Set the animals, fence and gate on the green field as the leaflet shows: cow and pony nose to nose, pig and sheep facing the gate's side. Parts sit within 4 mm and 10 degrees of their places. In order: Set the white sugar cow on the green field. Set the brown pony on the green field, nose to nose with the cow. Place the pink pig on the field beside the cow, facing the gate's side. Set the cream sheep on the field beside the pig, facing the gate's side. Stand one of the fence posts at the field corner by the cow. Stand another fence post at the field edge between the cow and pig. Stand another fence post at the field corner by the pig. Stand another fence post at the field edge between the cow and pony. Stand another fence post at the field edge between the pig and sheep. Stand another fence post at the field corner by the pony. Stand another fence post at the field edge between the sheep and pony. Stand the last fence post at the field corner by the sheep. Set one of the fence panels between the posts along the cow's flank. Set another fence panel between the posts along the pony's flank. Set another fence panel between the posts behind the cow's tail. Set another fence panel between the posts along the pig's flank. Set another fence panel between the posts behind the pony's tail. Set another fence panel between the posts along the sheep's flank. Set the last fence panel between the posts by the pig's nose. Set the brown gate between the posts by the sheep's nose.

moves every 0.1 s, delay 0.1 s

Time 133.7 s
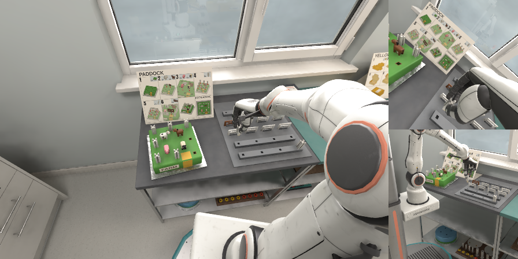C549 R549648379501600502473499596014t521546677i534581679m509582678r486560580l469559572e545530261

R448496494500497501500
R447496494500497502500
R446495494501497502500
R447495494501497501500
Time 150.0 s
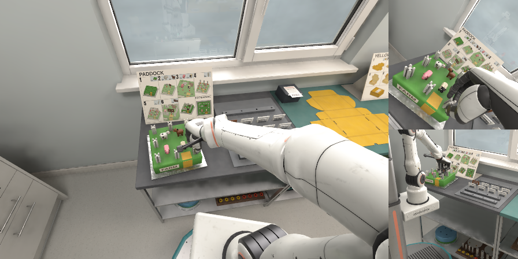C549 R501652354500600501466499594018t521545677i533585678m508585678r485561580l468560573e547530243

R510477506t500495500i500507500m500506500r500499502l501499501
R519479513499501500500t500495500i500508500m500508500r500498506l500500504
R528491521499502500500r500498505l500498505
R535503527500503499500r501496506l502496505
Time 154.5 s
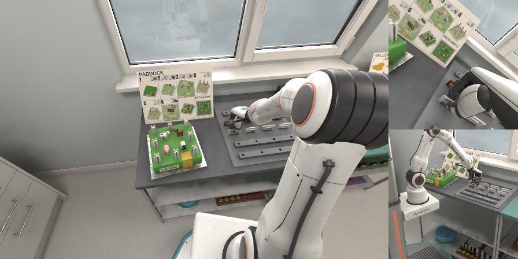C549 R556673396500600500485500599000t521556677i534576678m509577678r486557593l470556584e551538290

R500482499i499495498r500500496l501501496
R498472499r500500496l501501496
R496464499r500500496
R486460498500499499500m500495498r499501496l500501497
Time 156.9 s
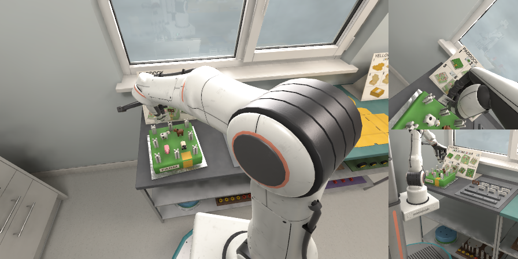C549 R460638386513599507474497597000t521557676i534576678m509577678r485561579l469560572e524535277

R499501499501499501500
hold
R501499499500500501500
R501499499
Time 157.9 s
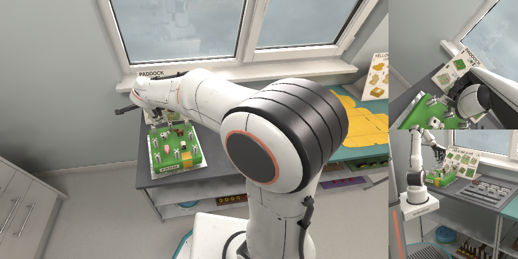C549 R459640386512599507473496596000t521557676i534576678m509577678r485561579l469560572e524535276

hold
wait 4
R501501499503502500500
R502504499505503500500
R501506498
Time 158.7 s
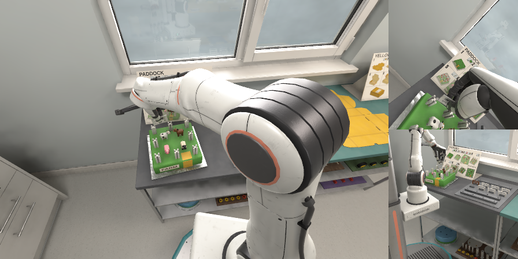C549 R459640386512599509475495597000t521557676i534576678m509577678r485561579l469560572e524535276

R501507499
R499506499
R498505499
R498504498
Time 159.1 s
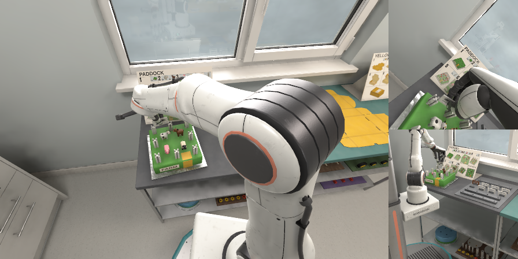C549 R459643386512599511476492597000t521557676i534576678m509577678r485561579l469560572e523535277

R500504498
R502505499500500502500
R504507500499500505500
R506511501498500508500
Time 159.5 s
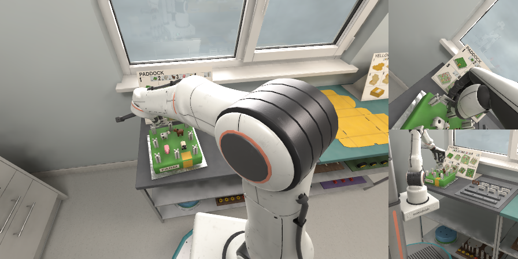C549 R458646386510599511476492597000t521557676i534576678m509577678r485561579l469560572e523535277

R508514501497500510500
R506516500498500507500
R503515500500500503500
R501511499500500501500
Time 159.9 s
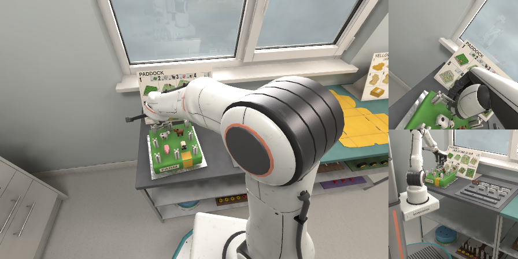C549 R460652386500600508477493597000t521557676i534576678m509577678r485561579l469560572e524536279

R501506499
hold
R501500499
hold
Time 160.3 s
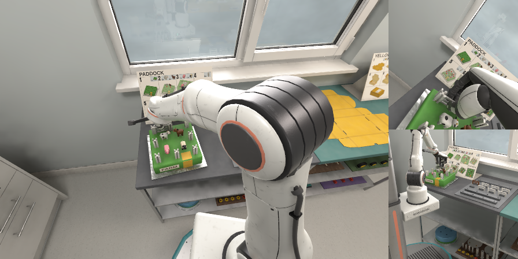C549 R460656386499600507477493597000t521557676i534576678m509577678r485561579l469560572e523536280

hold
Rt501507498i499496499m500496498
R501498500t500502499i500499499m500499499
R501497500t500499500i500501500m500501500
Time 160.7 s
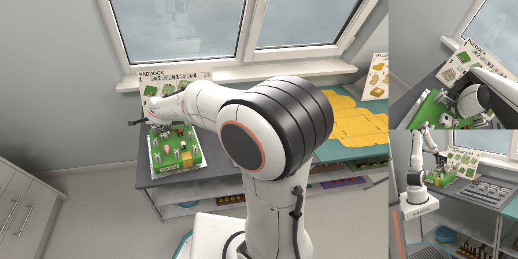C549 R460656386499600507477493597000t521557676i534576678m509577678r485561579l469560572e523536280

R501495499t500499500m500502500
R501487499t500498500i500502500m500502500
R501476499t500498500i500503500m500502500
R505462500t500495500i500506500m500505500r500499502l500499502
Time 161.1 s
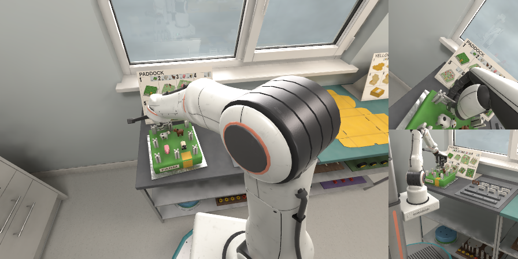C549 R460650386499600508477492597004t521554676i534578678m509579678r485561579l469560572e525535278

R512456500l500500504
R528464502500501500500r500497508l500498505
R543480504499501500500r500498505l502497508
R551497506r501496506
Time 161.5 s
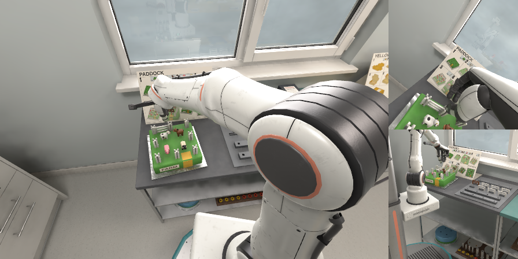C549 R471636387499600508478492597012t521550676i534583678m509584678r486558586l469557578e533532270

R553507506499501500500r500497505l501500504
R553512505499502499500l500500503
R554512505499502499500r500500503
R554512506499501499500r500501502
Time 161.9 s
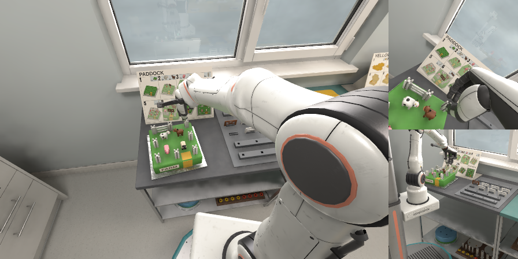C549 R494640390499600506479494598012t521550676i534583678m509584678r486555591l469556583e538531268

R554513506499501499500r500501502l501499501
R554513505499502499500r500501502
R554513505499502499500
R554512505499501499500r500501501
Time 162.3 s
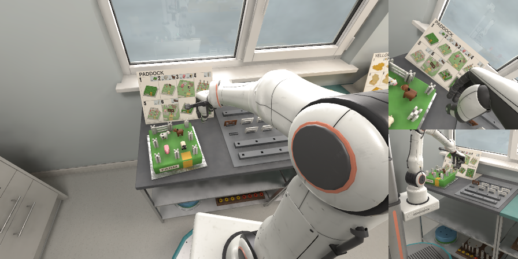C549 R514645392499600504481496598012t521550676i534583678m509584678r486556593l470555584e540531269

R554512505499501499500
R554513505499501499500
R554514505499501499500
R553513505499501499500
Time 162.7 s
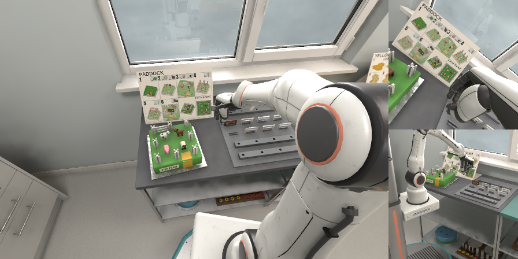C549 R537651395499600502482498598012t521550676i534583678m509584678r486557594l470555584e544532274

R553513504499502499500
R553513504
R553512505499501499500
R551513505
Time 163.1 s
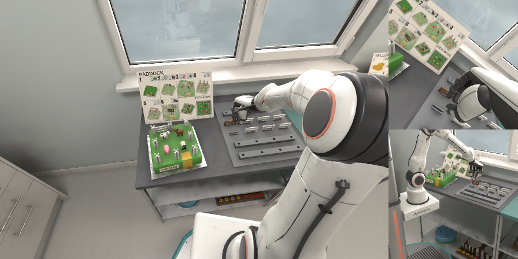C549 R563658397499600500484500599012t521550676i534583678m509584678r486557594l470555584e552535283

R548514504500501499500
R537513502
R524510501
R512506500
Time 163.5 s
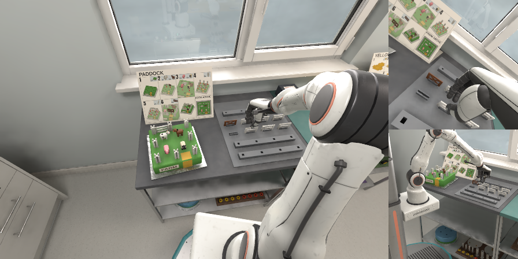C549 R580664399499600500485500599012t521550676i534583678m509584678r486557594l470555584e558539290

hold
hold
R499498500500500499500
R499499500
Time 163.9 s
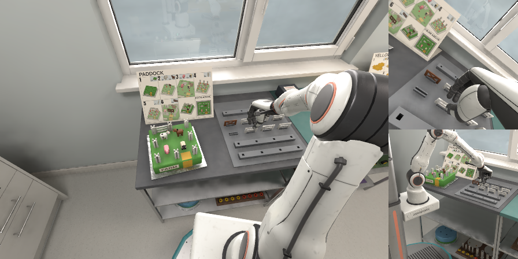C549 R581664399500600500485500599012t521550676i534583678m509584678r486557594l470555584e559539290

hold
hold
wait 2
R499499498
hold
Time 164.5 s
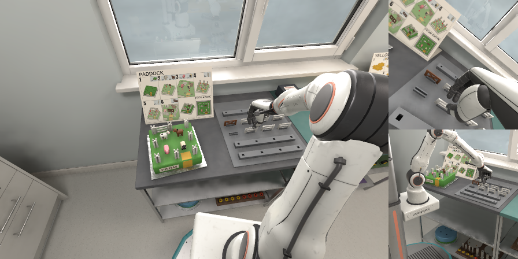C549 R580664399500600500485500599012t521550676i534583678m509584678r486557594l470555584e559539290

hold
hold
Rt500494500i500506500m500505500
Rt500489500i500510500m500510500
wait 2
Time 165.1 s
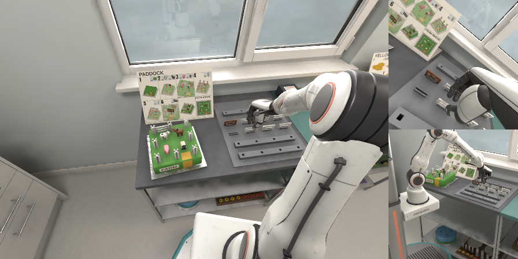C549 R580664399500600500485500599022t521545676i534588678m509588678r486557594l470555584e559539290

hold
hold
hold
hold
R500507500t500505500i500495500m500495500
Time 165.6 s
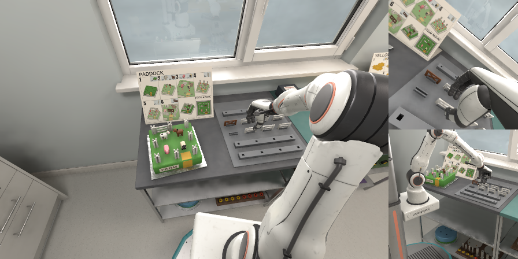C549 R580664399500600500485500599033t521539676i534593678m509594678r486557594l470555584e559539290

R500516501
R500520501t500505500i500495500m500495500
R500517500t500504500i500495500m500495500
R500509499t500504500i500495500m500495500
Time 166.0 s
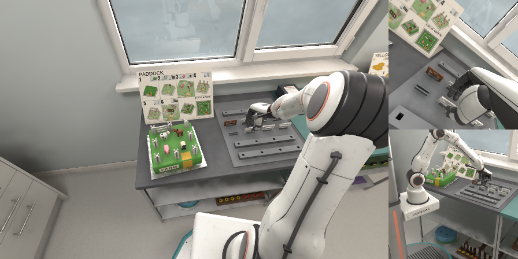C549 R580672400500600500485500599021t521545676i534587678m509588678r486557594l470555584e560542294

Rt500504500i500495500m500495500
Rt500504500i499495500m500495500
Rt500504500i500495500m500495500
Rt500504500i500495500m500495500
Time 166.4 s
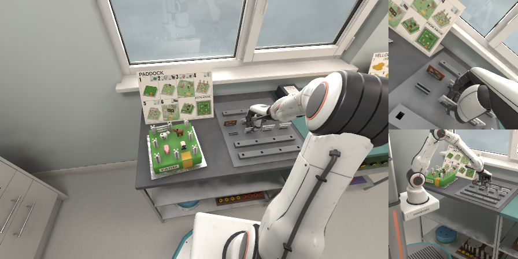C549 R580673400500600500485500599010t522550676i534581678m509581678r486557594l470555584e560542295

R500499499t500504500i500494500m500495500
Rt500504500i500494500m500495500
Rt500504500m500495500
R500498499t500501500i500498500m499499500
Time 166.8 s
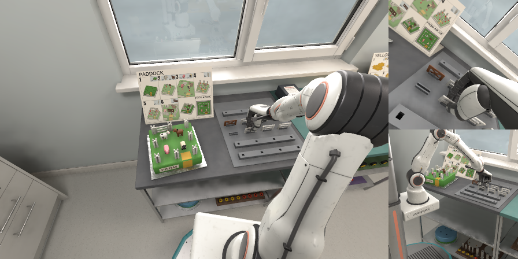C549 R580673400500600500485500599001t522553677i534575679m510575678r486557594l470555584e560542295

R500491499t500504499i499498499m499498499r500500499l500500499
R499483499t501508497i498496498m499497498r500500496l501501497
R493474498t501510496i498495497m500496497l501501496
R484470498i499495498r500500496l501501496
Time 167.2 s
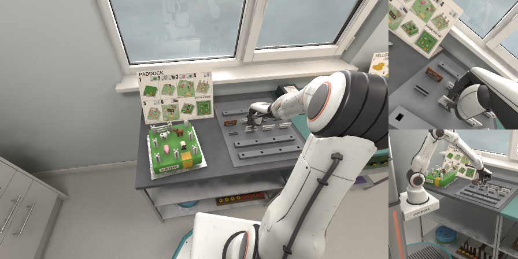C549 R579666399500600500485500599000t521555676i533574678m509575678r486557591l470556582e558540291

R470472497t501510497i499494498m500495498r500500496l501501496
R458478496500499499500r500500496
R451482495501498498500r500501496l500501497
R450483495501498498500r500501496l500500497
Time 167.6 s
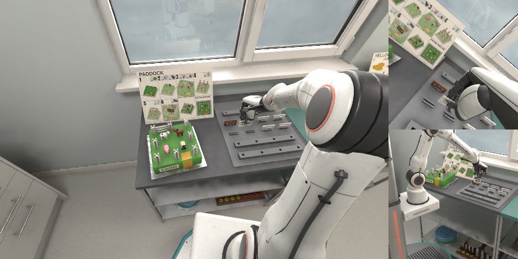C549 R565657399501600501484499599000t521555676i534574678m509575678r486557586l470557578e553536285

R450484494501498498500
R451484495501498499500i499495499r499501496l500501497
R451484495501499499500
R451484495501499499500
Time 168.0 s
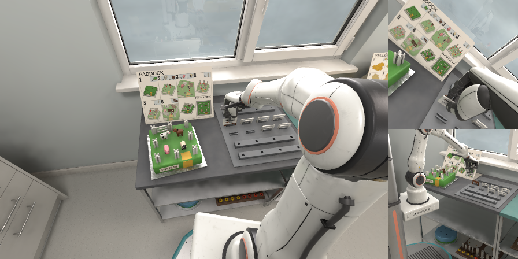C549 R541650396505600503482498598000t521554676i534574678m509574678r486558581l469558574e544532275

R451484495502498499500r500502498l500501498
R450484494501498499500
R450484494501498499500
R451484495501498499500r499502499
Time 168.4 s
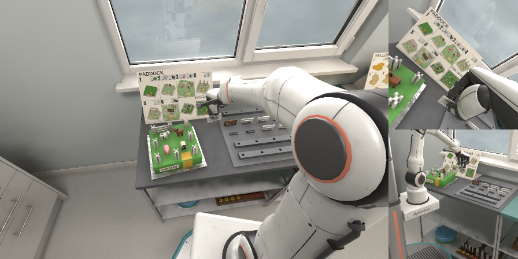C549 R519643395509599506479496598000t521554676i534573679m509574678r486560580l469559572e540531270

R451485495501498499500
R451485495501498499500
R451486494501498499500
R452487495501498499500
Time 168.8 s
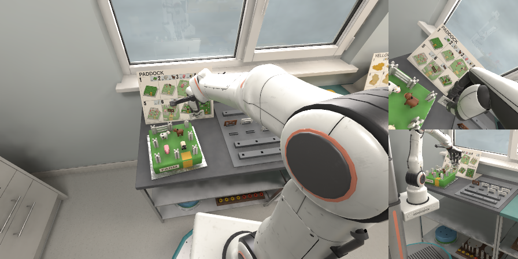C549 R500637393511599508477495597000t521554676i534573679m509574678r485561579l469559572e538531269

R453493495501499500500
R458500495501499500500
R472510496
R487514498
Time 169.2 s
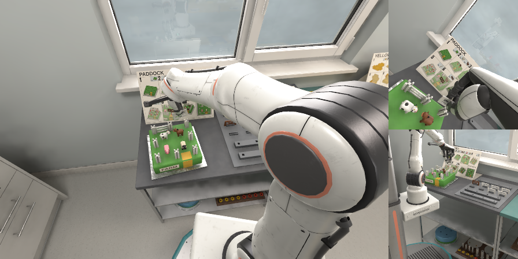C549 R481635392513599509475494597000t521554676i534573679m509574678r485561579l469559572e533532271

R497511498
hold
hold
hold
